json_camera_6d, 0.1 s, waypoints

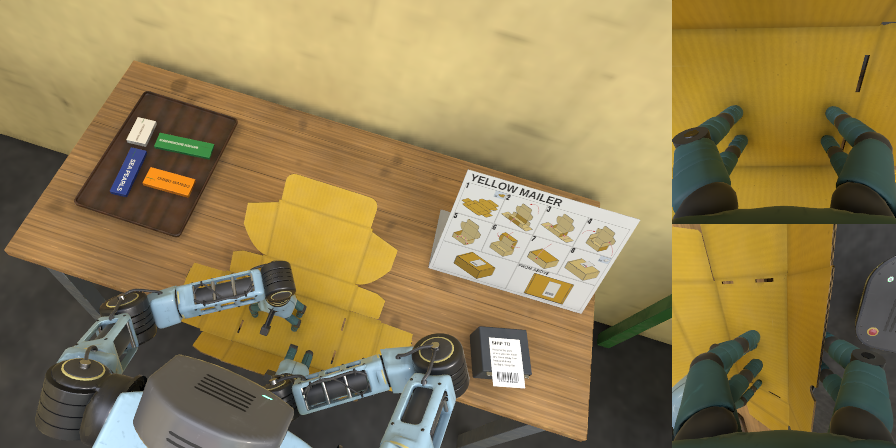R -90 328 1214, 7 -2 100, -32 95 4, 54, tips 18 -33 131, 19 37 131, -19 38 131, -19 -33 131. L -144 222 1312, -10 47 88, -94 -32 6, 86, tips 18 51 131, 19 -51 131, -19 -50 131, -19 52 131. Base. Camera 2085, 10 -47 -88
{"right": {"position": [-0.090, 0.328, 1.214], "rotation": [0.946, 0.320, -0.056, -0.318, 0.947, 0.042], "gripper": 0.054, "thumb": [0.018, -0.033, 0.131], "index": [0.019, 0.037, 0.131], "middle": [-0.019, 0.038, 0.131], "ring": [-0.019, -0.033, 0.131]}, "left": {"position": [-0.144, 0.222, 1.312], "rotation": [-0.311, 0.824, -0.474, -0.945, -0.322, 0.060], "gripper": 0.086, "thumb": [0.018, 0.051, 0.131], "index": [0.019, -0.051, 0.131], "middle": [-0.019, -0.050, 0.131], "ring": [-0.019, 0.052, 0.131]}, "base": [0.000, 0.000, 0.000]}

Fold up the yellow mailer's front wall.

{"right": {"position": [-0.069, 0.267, 1.231], "rotation": [0.944, 0.324, -0.065, -0.325, 0.946, 0.001], "gripper": 0.037, "thumb": [0.018, -0.033, 0.131], "index": [0.019, 0.029, 0.131], "middle": [-0.019, 0.029, 0.131], "ring": [-0.019, -0.033, 0.131]}, "left": {"position": [-0.146, 0.226, 1.318], "rotation": [-0.310, 0.822, -0.478, -0.945, -0.322, 0.059], "gripper": 0.083, "thumb": [0.018, 0.049, 0.132], "index": [0.019, -0.050, 0.131], "middle": [-0.019, -0.050, 0.132], "ring": [-0.019, 0.049, 0.131]}, "base": [0.000, 0.000, 0.000]}
